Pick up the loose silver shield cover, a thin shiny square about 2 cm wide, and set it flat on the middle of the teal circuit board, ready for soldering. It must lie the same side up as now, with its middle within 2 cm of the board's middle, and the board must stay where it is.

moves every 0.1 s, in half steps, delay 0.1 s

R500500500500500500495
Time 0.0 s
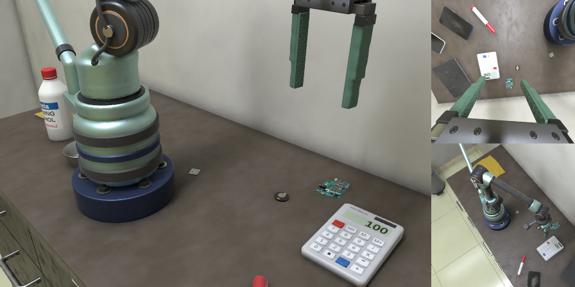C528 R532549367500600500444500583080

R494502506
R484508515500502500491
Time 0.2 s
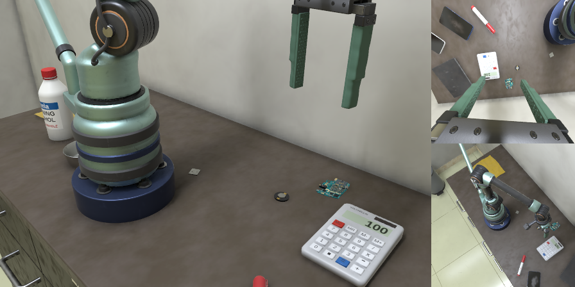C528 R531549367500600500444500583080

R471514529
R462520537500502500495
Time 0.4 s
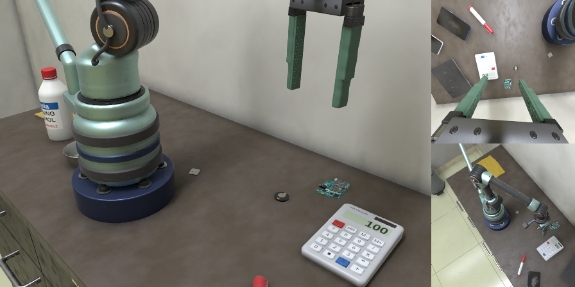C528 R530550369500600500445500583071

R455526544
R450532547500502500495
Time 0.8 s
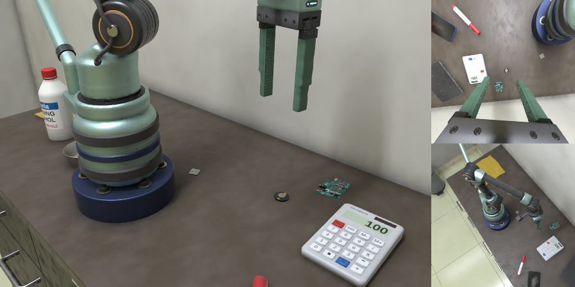C528 R519556379501600500446501584061

R448538549500502507500
R447540547500502514495
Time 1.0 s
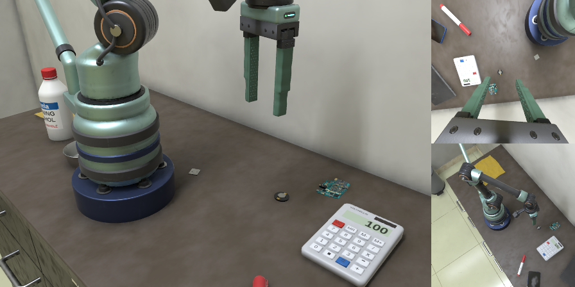C528 R515559383501600500446500584057

R446542545499502524500
R445544544498502533496
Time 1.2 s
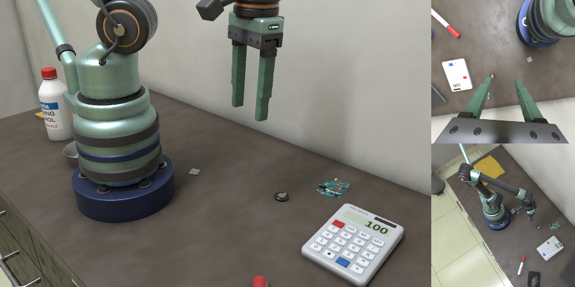C528 R508564390494600500447497585052

R446546538494502538500
R448548534490500535495
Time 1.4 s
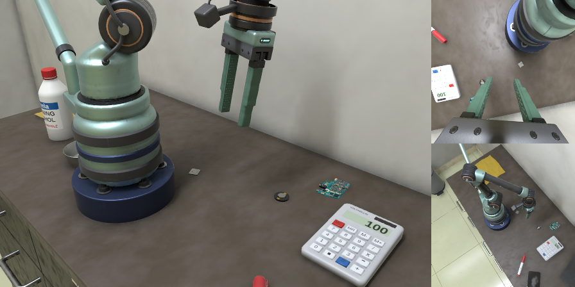C528 R502569395481598498449492586048

R453550531487500528500
R457554529485500522500
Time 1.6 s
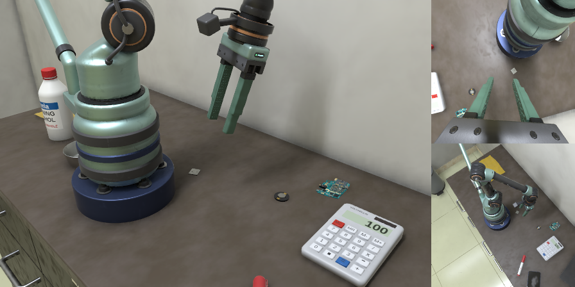C528 R496575399469595494450489586043

R463556527486500514500
R469556523487500509500
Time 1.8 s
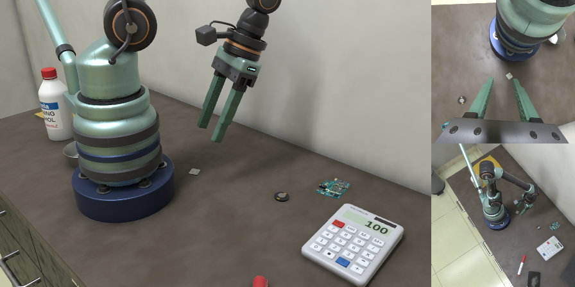C528 R491581402462592488451491587043

R476554518488500503500
R483548514493500500497
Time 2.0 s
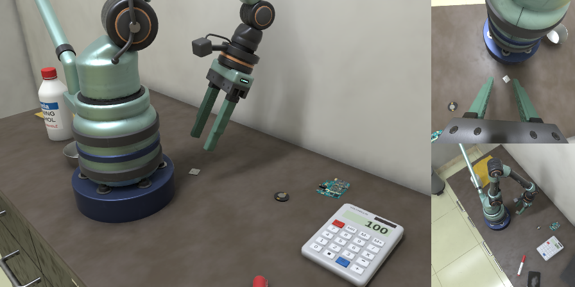C528 R488587405460590483451495587043

R491536508496500498500
R495528503498502497497
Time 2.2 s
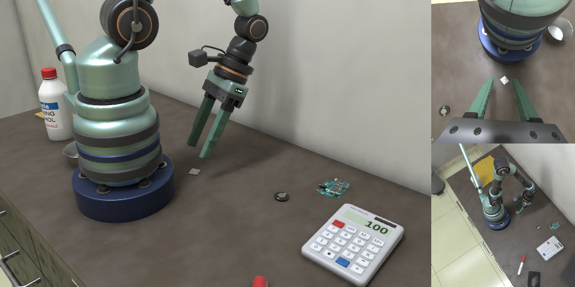C528 R486592406460589480450497587042

R498518501
R500510500
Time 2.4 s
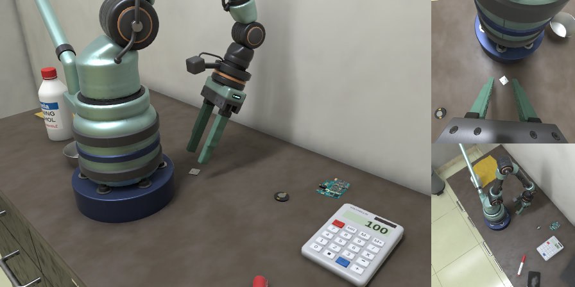C528 R486595406461590480451498587040

hold
R501502502
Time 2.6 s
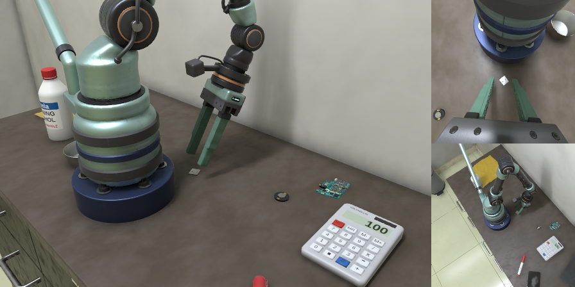C528 R486595406461590480451498587040

hold
R500500500
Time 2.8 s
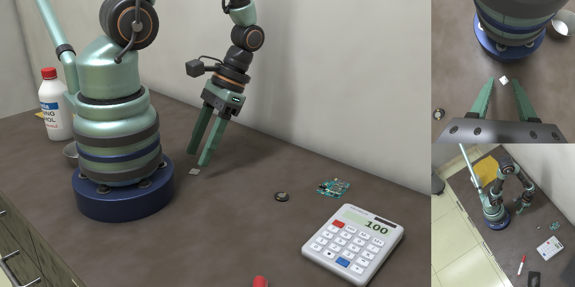C528 R486595407461590480451498587040

hold
R494504499
R488512501497498502500
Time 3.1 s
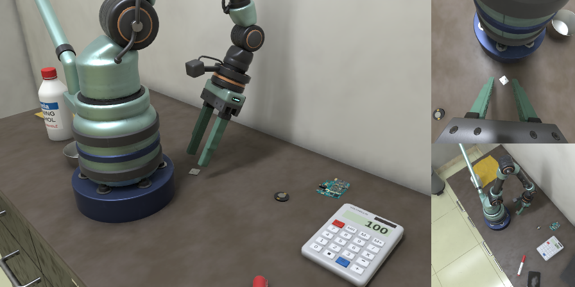C528 R486595407461590480451498587040

R488518501
R493524500500496500497
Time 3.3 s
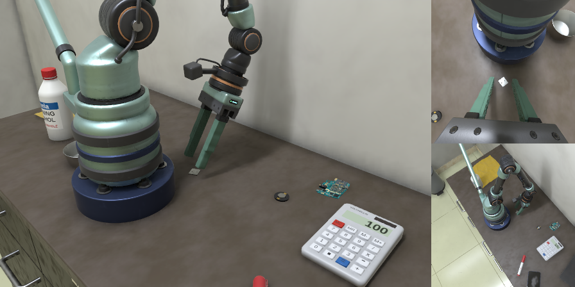C528 R484597407460589478451499587040

R497526499503496498500
R500522500
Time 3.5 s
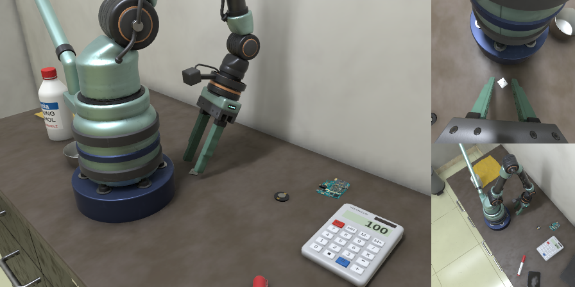C528 R484600407461589478449499586037

R500516500502500499500
R500512500502500499500
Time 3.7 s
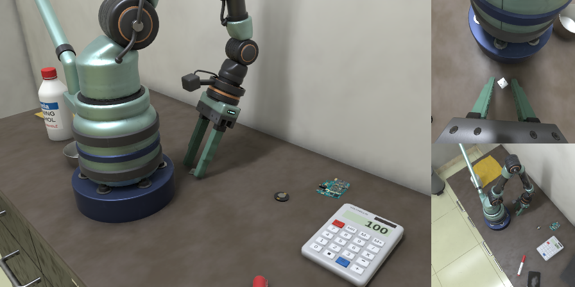C528 R484602407461590479449498586037

R500510500
R501510497503498498500
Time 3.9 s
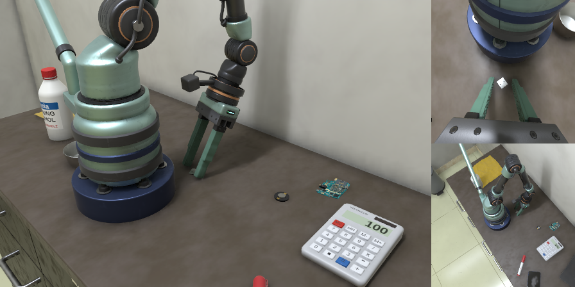C528 R483602407462590478449500586040

hold
R505510489
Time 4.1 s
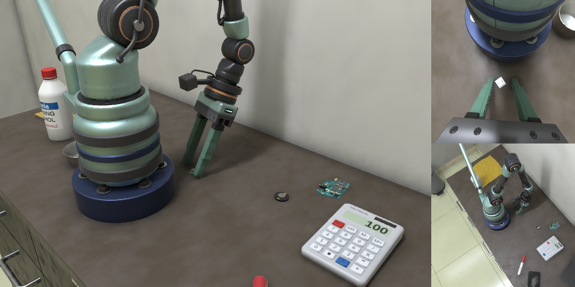C528 R483602408464590478448500586039

R505510489504500502497
R503506491
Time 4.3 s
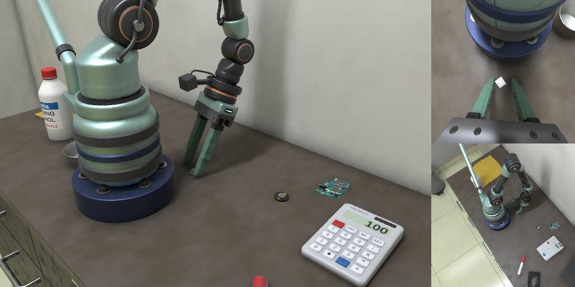C528 R483602408463590478448500586036

R500500493502498503497
R499498496501498504497
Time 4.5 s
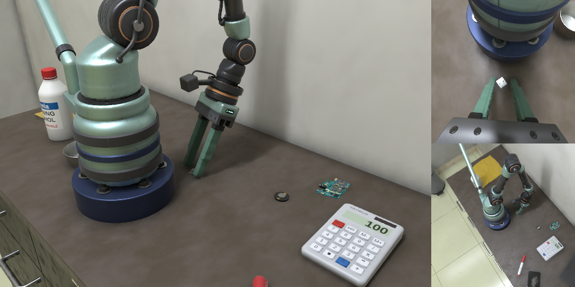C528 R483602407463590479448499585032

hold
R500500500500500500497
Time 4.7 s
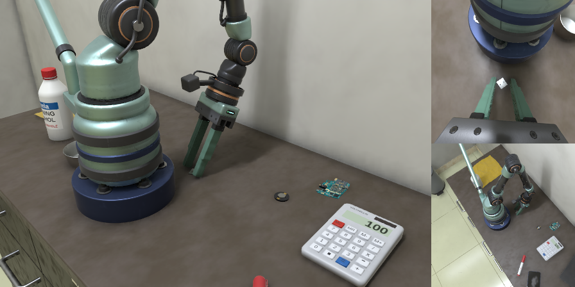C528 R483602407461590478447498585030

hold
R500500500500500500497
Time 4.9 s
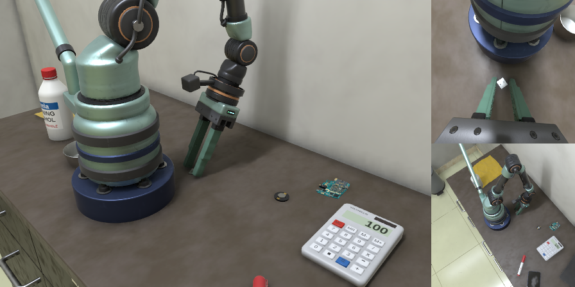C528 R483602407462590478447498585027

hold
R500500500500500500497
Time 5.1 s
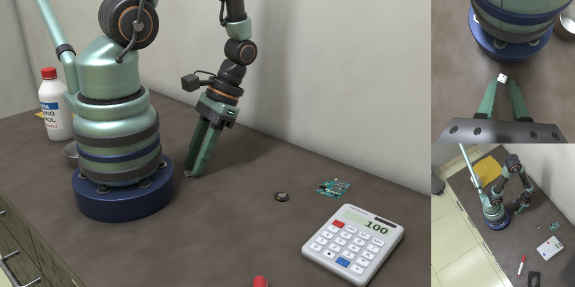C528 R483602407462590478448498585024

hold
R500500500500500500497
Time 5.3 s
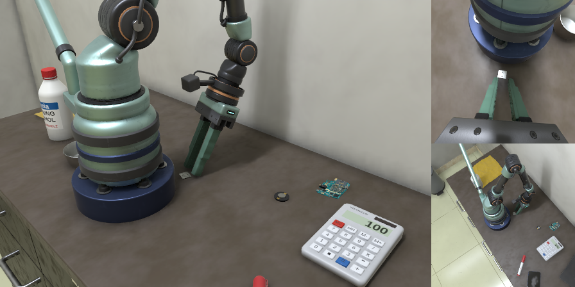C528 R483602407462590478447498585021

hold
R500500500500500500497
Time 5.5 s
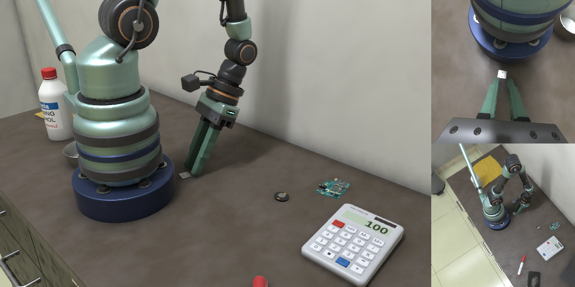C528 R483602407462590478447498585018

hold
R500500500500500500497
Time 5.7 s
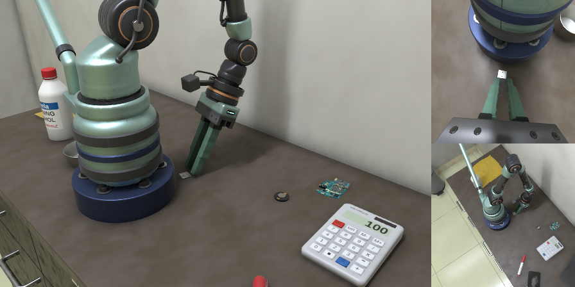C528 R483602407462590478447498585015

hold
R500500500500500500497
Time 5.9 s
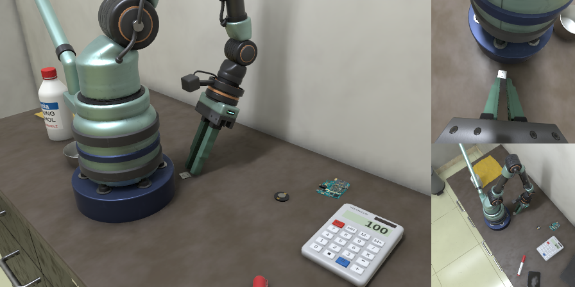C528 R483602407462590478447498585012

hold
R500500500500500500497
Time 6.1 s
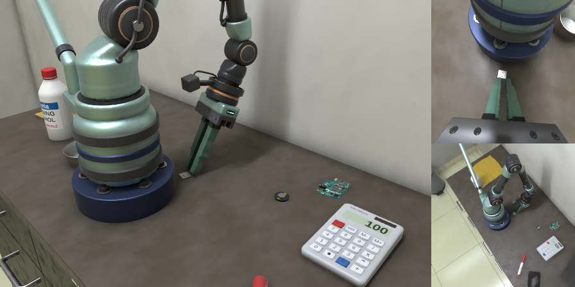C528 R483602407462590478447498585009

hold
R500500500500500500497
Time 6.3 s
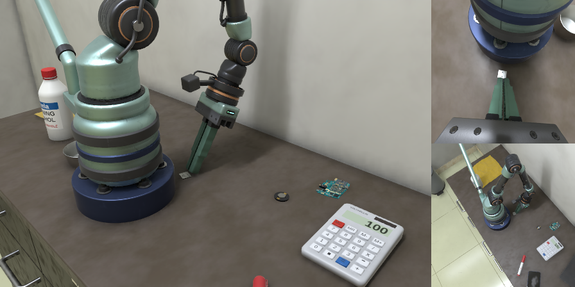C528 R483602407462590478447498585002

hold
hold
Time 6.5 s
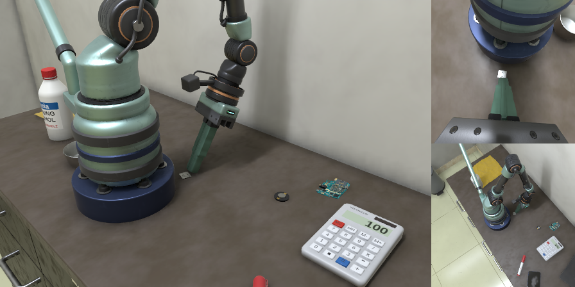C528 R483602407462590478447498585000

R499494498498502501521
R495488496497504502531
R490488492496504505500
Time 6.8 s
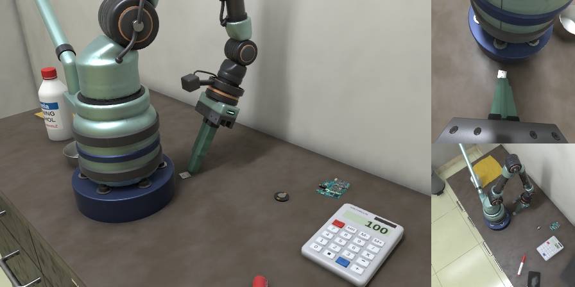C528 R483602407461590478448498585000

R485492488496504508500
R485498488496504508500
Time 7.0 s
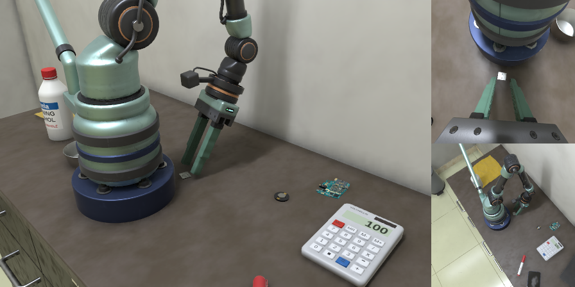C528 R482600406459589477449499586031

R485506488494506506500
R490510492
